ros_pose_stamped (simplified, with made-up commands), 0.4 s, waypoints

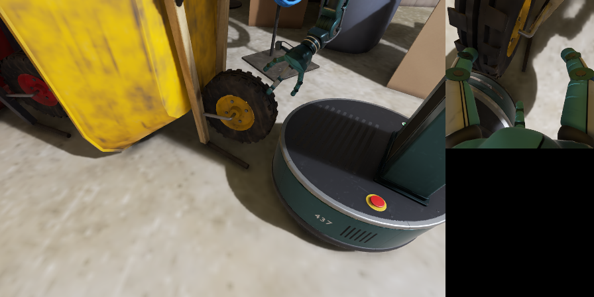R 361 -56 307, 42 24 -88, 17 -97 -18, 148, tips 0 -85 152, 73 42 153, -73 42 153. Camera 54 650 758, 43 -52 -74, -78 -63 -1
pose: {position: {x: 0.3614, y: -0.0560, z: 0.3071}, orientation: {x: -0.967, y: -0.062, z: -0.223, w: 0.109}}
gripper: {position: 0.1478}
thumb: {thumb_x: 0.0000, thumb_y: -0.0849, thumb_z: 0.1522}
index: {index_x: 0.0727, index_y: 0.0420, index_z: 0.1526}
middle: {middle_x: -0.0727, middle_y: 0.0420, middle_z: 0.1526}

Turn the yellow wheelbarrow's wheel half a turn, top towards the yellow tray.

pose: {position: {x: 0.4261, y: -0.0370, z: 0.3313}, orientation: {x: -0.955, y: 0.081, z: -0.247, w: 0.143}}
thumb: {thumb_x: 0.0000, thumb_y: -0.0841, thumb_z: 0.1526}
